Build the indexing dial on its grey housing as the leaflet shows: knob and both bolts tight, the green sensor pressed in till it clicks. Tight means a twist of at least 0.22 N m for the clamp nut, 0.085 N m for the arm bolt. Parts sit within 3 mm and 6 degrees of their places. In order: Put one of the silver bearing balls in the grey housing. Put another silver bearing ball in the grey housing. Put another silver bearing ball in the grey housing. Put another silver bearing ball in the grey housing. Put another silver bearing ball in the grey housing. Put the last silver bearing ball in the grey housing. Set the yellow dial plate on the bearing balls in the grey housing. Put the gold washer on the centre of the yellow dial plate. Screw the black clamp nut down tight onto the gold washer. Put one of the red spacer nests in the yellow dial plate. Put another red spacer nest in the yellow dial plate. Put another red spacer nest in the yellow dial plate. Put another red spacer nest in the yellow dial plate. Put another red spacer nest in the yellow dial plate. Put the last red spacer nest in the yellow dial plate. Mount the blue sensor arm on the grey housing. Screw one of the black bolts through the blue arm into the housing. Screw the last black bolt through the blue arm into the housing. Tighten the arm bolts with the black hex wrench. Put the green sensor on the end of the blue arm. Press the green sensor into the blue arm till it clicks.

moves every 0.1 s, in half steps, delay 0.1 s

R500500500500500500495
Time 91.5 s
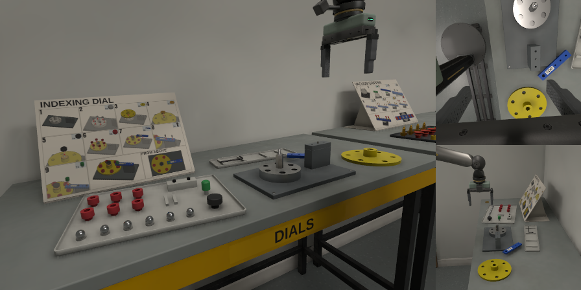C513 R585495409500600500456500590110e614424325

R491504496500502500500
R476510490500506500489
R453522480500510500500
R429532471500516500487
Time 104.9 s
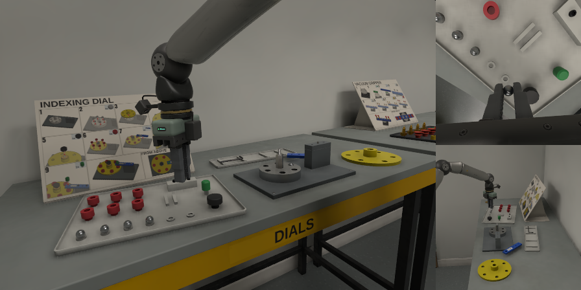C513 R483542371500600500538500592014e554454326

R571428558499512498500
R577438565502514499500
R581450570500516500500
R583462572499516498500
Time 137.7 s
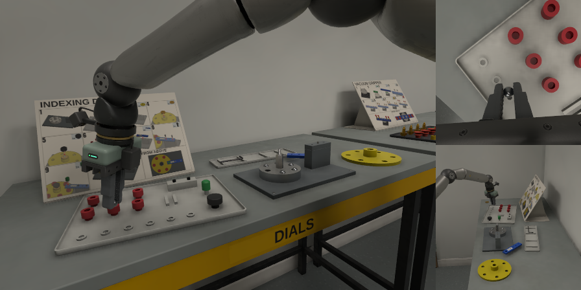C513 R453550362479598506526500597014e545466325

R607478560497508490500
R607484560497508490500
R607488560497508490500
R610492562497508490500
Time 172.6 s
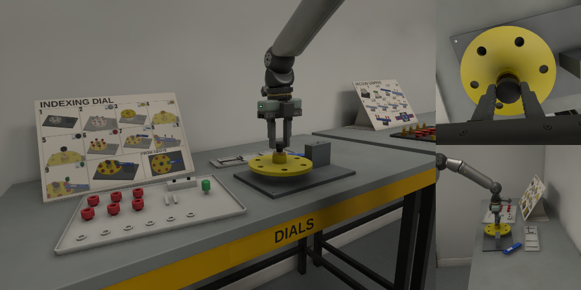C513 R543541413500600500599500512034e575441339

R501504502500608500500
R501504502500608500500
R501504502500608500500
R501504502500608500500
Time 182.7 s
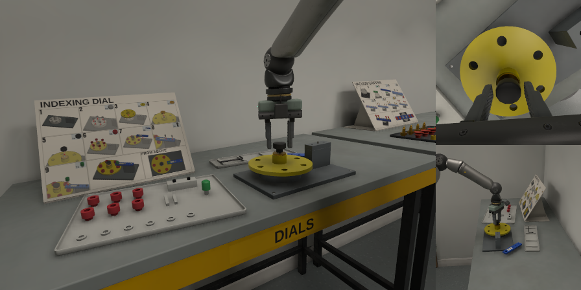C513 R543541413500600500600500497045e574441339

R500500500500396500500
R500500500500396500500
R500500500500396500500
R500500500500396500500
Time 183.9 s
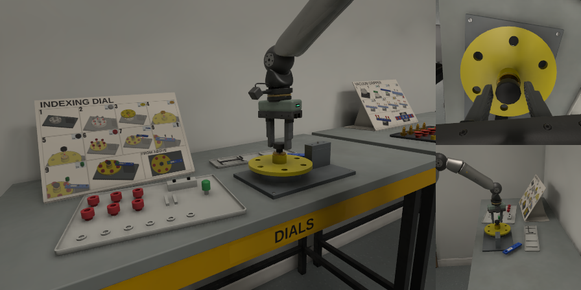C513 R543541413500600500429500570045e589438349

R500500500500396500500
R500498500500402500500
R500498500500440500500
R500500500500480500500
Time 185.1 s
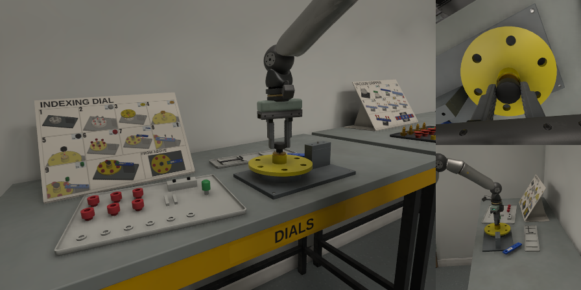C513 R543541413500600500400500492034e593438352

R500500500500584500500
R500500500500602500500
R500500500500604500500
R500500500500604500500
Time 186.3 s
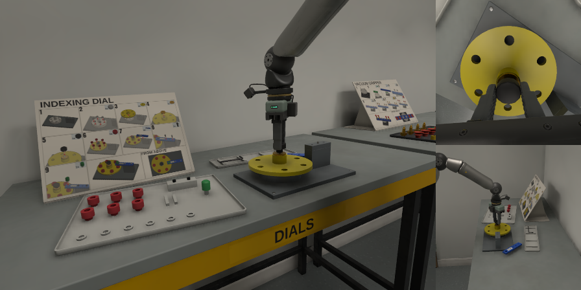C513 R543541413500600500554500584034e582439344

R500500500500604500500
R500500500500604500500
R500500500500604500500
R500500500500604500500e467512480
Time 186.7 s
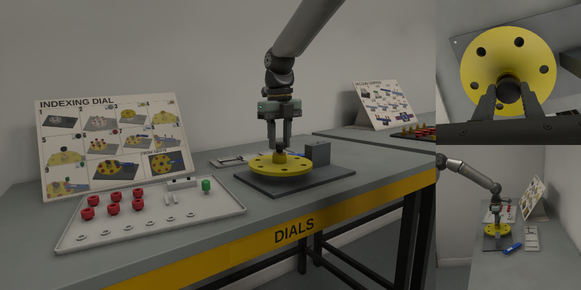C513 R543541413500600500598500521034e577440340

R500500500500604500500
R500500500500604500500
R500500500500604500500
R500500500500604500500
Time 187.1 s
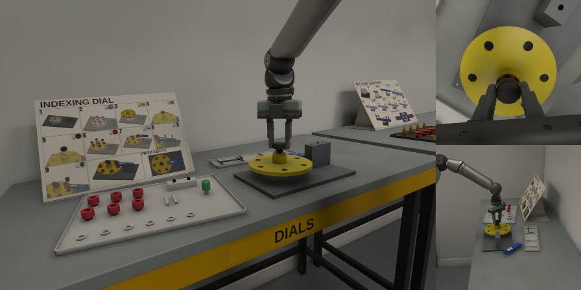C513 R543541413500600500583500445034e571443336

R500500500499604498500
R500500500499606498500
R500500500500604500500
R500500500500604500500
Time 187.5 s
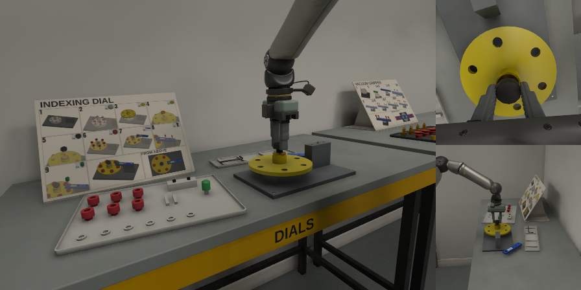C513 R543541413500600500518500402034e564447332

R500500500500598500500
R500500500500560500500
R500500500500520500500
hold
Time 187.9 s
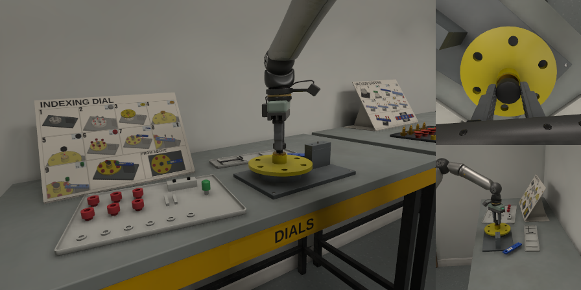C513 R543541413500600500463500407034e558451329

hold
R500500500500500500511
hold
hold
hold
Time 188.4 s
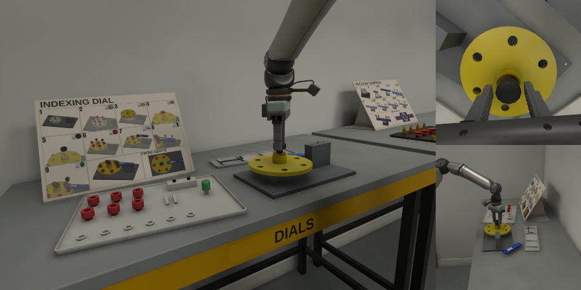C513 R543541413500600500462500407045e558451329

R500500500500492500500
R500500500500456500500
R500500500499416498500
R502500501499398498500
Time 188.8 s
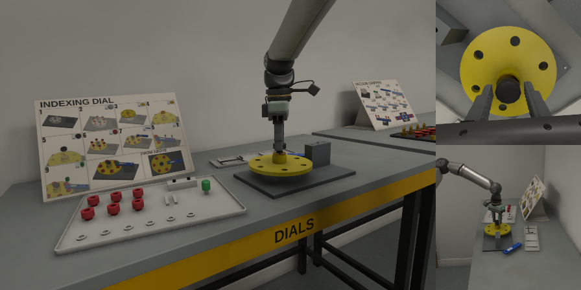C513 R543542413500600500476500403045e559450330

R500500500500396500500
R500500500501396502500
R500500500500394500500
R500500500500396500500
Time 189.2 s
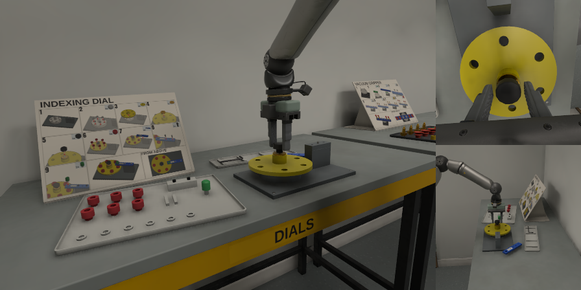C513 R543542413500600501560501420045e568444335

R500500500498396501500
R500500500500396500500
R500500500500396500500
R499500498500396500500
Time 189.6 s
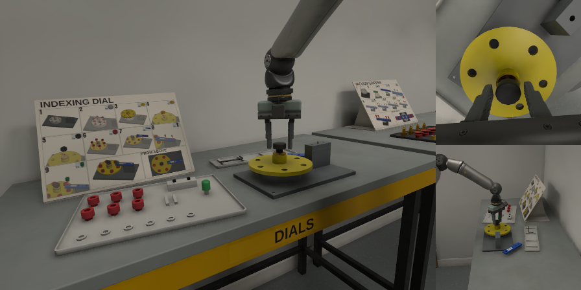C513 R543542413500600500597500477045e573442338

R501498502500396500500
R500500500500396500500
R500500500500396500500
R500500500500396500500
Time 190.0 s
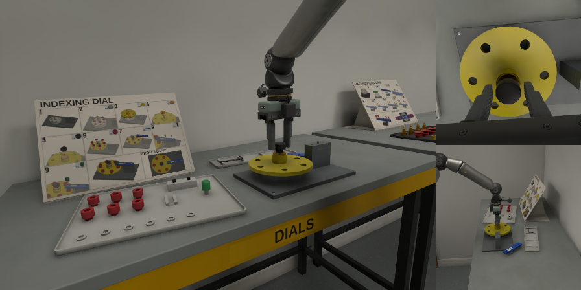C513 R543542413499600500584500554045e579440342

R500500500500396500500
R500500500500396500500
R500500500500394500500
R500500500500396500500
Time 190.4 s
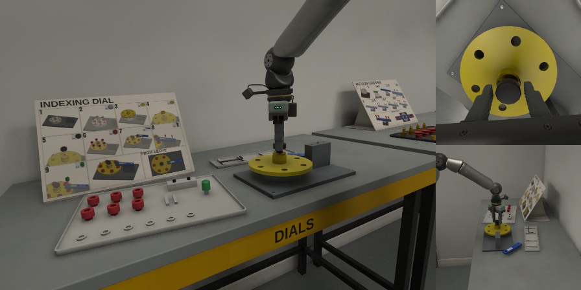C513 R543542413500600500510500599045e585438346

R500500500500396500500
R500500500500396500500
R500500500500396500500
R500500500500396500500
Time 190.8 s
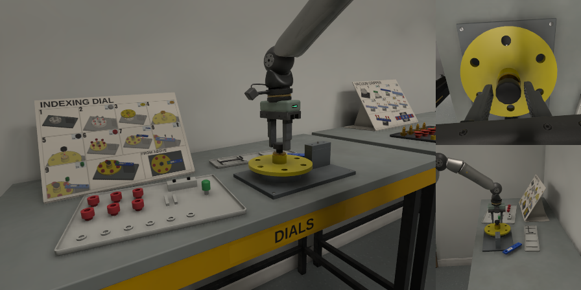C513 R543542413500600500444500583045e588438349

R500500500500396500500
R500500500500394500500
R500500500501402502500
R500500500501440502500
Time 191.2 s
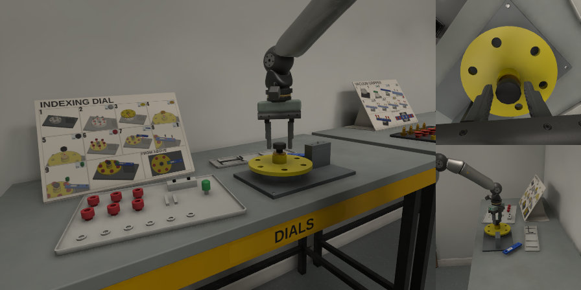C513 R543542413501600500402501517045e592438352

R500498500500480500500
hold
hold
R500502500500500500460
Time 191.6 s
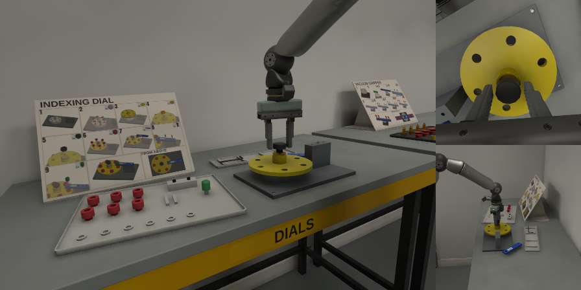C513 R543541413500600500400500490045e593438353

R500502500500500500460
R500500500500500500463
hold
R500500500500508500500
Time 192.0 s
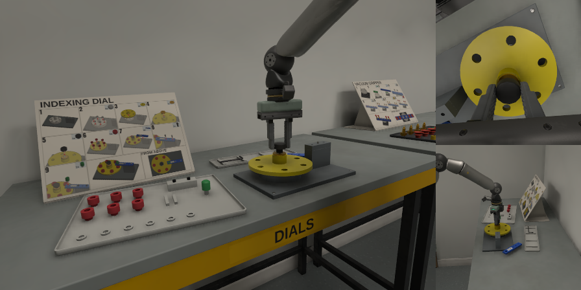C513 R543542413500600500400500490034e593438353

R500500500500546500500
R500500500500584500500
R500500500500602500500
R500500500500604500500
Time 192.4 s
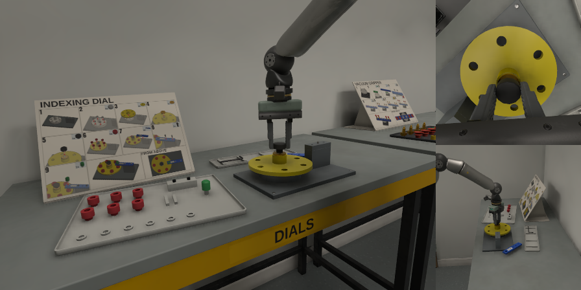C513 R543542413500600500406500533034e591438351

R500500500500604500500
R500500500500604500500
R500500500500604500500
R500500500500606500500
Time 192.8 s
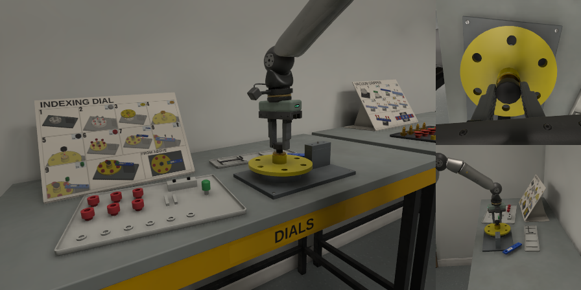C513 R543542413500600500449500586034e588438348

R500500500500604500500
R500500500500604500500
R500500500500604500500
R500500500500604500500
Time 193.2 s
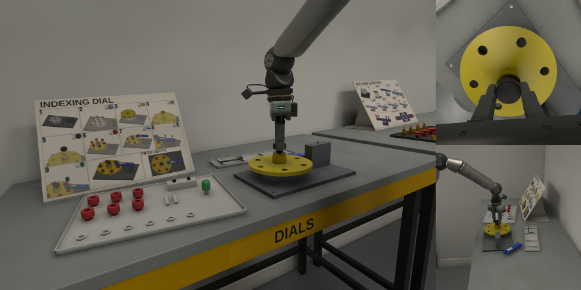C513 R543542413500600500535500594034e582439344

R500500500500606500500
R500500500500604500500
R500500500500604500500e469510480
R500500500500604500500
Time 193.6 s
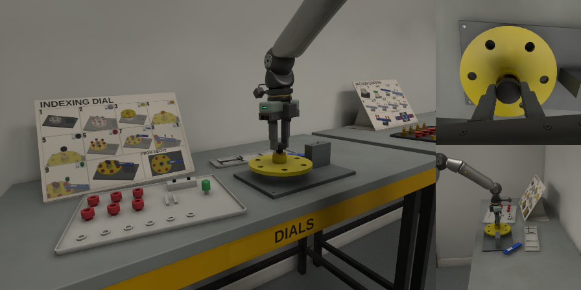C513 R543542413500600500592500540034e576440340

R500500500500604500500
R501500502500606500500
R501500502500606500500
R501500502500604500500
